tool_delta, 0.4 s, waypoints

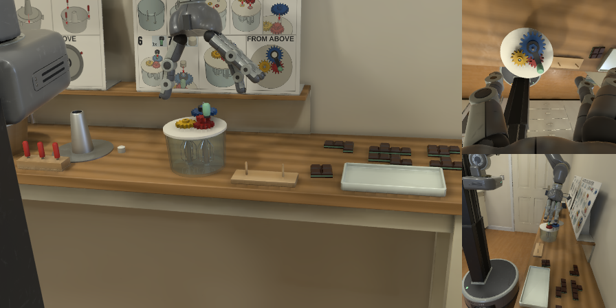R -80 328 1207, 5 98 -18, 98 -8 -19, 148, tips 0 -86 178, 30 125 157, 0 85 180, -30 125 157. Camera 523, -2 38 93, 100 5 0

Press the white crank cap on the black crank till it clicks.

R494497495500500500502t500501498i500500500m500497499r500500500
